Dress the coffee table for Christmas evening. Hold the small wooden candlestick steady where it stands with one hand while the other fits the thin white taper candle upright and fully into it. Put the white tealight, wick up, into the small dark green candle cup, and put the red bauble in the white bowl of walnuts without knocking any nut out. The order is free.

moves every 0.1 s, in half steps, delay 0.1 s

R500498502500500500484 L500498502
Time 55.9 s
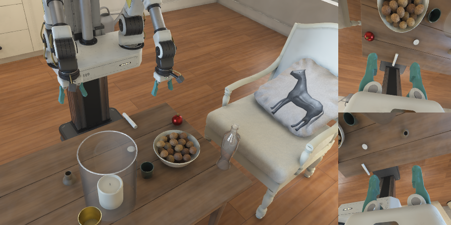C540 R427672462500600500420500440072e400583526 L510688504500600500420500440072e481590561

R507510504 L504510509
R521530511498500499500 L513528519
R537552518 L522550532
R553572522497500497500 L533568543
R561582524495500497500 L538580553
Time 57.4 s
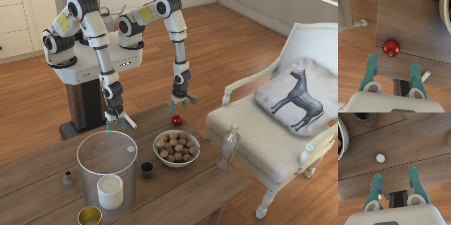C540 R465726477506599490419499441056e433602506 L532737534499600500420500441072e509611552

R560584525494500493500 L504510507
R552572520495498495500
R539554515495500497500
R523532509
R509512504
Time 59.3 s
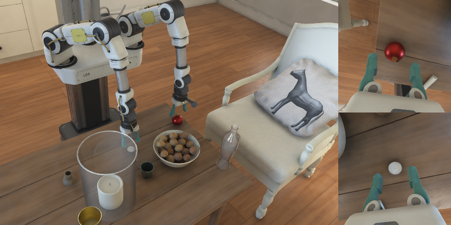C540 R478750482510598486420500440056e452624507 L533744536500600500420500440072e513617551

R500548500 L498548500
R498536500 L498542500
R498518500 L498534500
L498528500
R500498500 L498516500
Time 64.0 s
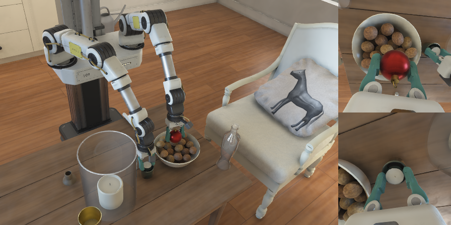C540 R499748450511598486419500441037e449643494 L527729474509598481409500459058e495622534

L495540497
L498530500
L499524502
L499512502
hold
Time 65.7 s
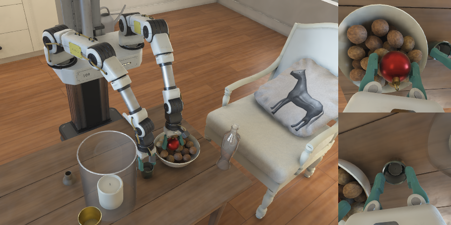C540 R499748450511599486420500440045e449643494 L526739473507598480407500463068e498630531

R460466549503500503500 L494432518502498500500
R443486578505500503500 L494428532504496501500
R439502595505500503500 L490432560507492504500
R443510605505500505500 L488436585510488506500
R451512611505500505500 L485440598512484505500
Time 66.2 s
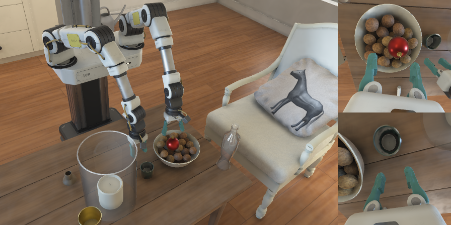C540 R488743466509599489420501440042e448628498 L524722482507598483408499460072e495616537

R460512613507500504500 L486440602514482507500
R468510613507500504500 L485440600515482509500
R475510615505500505500 L485436600515482509500
R480506618505500505500 L487436598514482507500
R482504620505500503500 L488442594512484505500
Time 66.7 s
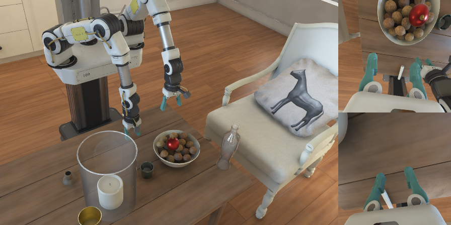C540 R479746495505600494420500440042e452621510 L520707507503600494415499447072e490598552

R481500618505500503500 L489456575509490504500
R481498616505500505500 L491468554507494504500
R479498614505500505500 L495482530505496503500
R475502607505500505500
R476506586505500503500
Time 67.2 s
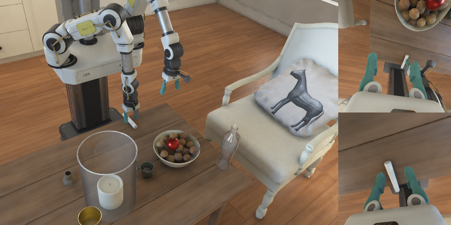C540 R474747524502600497420500440042e455619528 L518698521500600499420500441072e484590564

R479510559505500503500
R487508532
hold
hold
hold
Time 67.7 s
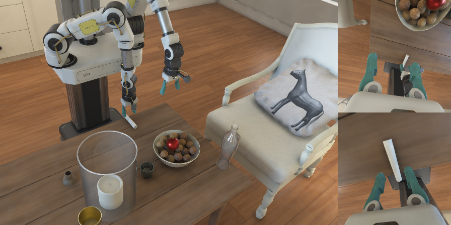C540 R470748535500600500420500440042e456619536 L519698521500600500420500441072e484590563

hold
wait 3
R498514500
R498532500
R500544500
R500544500
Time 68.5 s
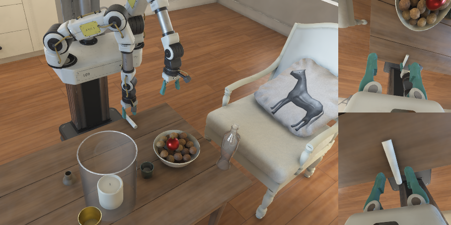C540 R470753535500600500420500440042e458622536 L519698521500600500420500441072e484590563

R498538500
R498530500 L496498501
R498516500
hold
hold
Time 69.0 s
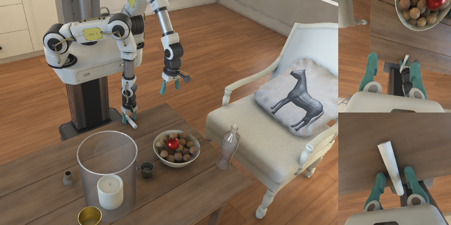C540 R470760535500600500420500440042e461631535 L518698521500600500420500441072e484590563

R498498500500502500460
R498498500500502500460
R498498500500500500460
hold
R500500498500500500474
hold
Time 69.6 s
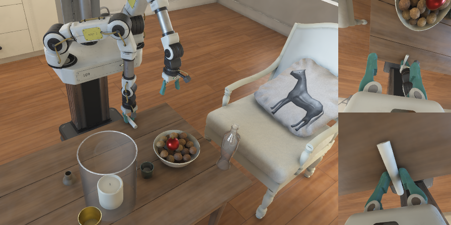C540 R470760535500600500420500441017e461631535 L518698521500600500420500441072e484590563

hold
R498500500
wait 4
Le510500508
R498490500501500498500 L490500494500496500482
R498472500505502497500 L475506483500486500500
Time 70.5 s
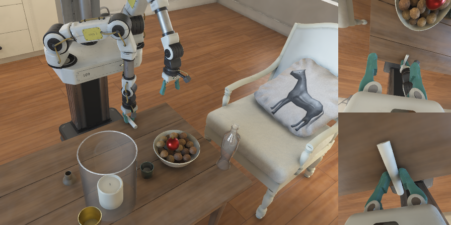C540 R470760535500600500419500441017e461631535 L518698521500600500420500441072e485590564

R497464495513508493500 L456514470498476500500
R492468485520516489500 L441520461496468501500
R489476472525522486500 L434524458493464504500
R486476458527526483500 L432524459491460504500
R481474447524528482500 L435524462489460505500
